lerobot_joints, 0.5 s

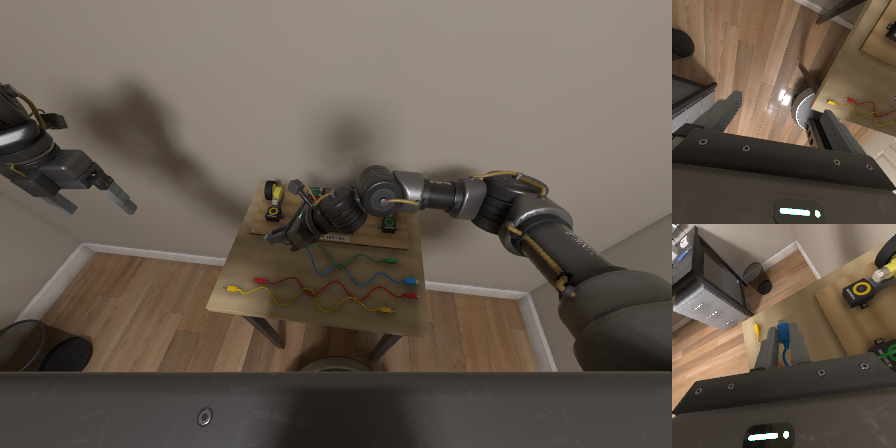R joints 68 13 -86 105 -37 -19 -87, 448 150 924, 9 80 -59, 94 -27 -22, 16. L joints -28 130 19 115 -61 24 138, 429 466 1056, 0 0 -100, 0 -100 0, 110. Torso joints 736. Base. Head 0 54. Camera 123 0 1422, 59 0 -81, 0 -100 0
{"right_j1.pos": 67.8, "right_j2.pos": 12.8, "right_j3.pos": -86.2, "right_j4.pos": 104.9, "right_j5.pos": -37.2, "right_j6.pos": -19.3, "right_j7.pos": -86.8, "right_grip.pos": 14, "left_j1.pos": -28.4, "left_j2.pos": 129.6, "left_j3.pos": 19.0, "left_j4.pos": 115.1, "left_j5.pos": -60.7, "left_j6.pos": 24.2, "left_j7.pos": 138.1, "left_grip.pos": 100, "t1.pos": 736.1, "forward.pos": 0.0, "left.pos": 0.0, "turn_left.pos": 0.0, "pan.pos": 0.0, "tilt.pos": 54.1}

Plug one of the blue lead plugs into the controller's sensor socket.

{"right_j1.pos": 75.3, "right_j2.pos": 16.2, "right_j3.pos": -73.6, "right_j4.pos": 104.9, "right_j5.pos": -58.1, "right_j6.pos": -10.7, "right_j7.pos": -15.1, "right_grip.pos": 0, "left_j1.pos": -28.4, "left_j2.pos": 129.6, "left_j3.pos": 19.0, "left_j4.pos": 115.1, "left_j5.pos": -60.7, "left_j6.pos": 24.2, "left_j7.pos": 138.2, "left_grip.pos": 100, "t1.pos": 736.0, "forward.pos": -0.1, "left.pos": 0.0, "turn_left.pos": 0.0, "pan.pos": 0.0, "tilt.pos": 54.1}
